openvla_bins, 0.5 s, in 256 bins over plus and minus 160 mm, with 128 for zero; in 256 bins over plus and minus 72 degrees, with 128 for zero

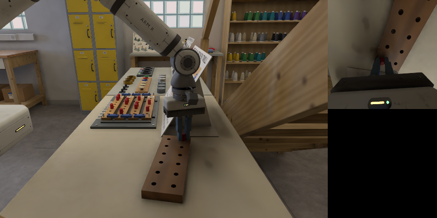R 59 80 670, 1 94 35, -97 10 -22, 12. Camera 348, -1 -94 -35

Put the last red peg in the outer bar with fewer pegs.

102 82 115 129 132 130 0
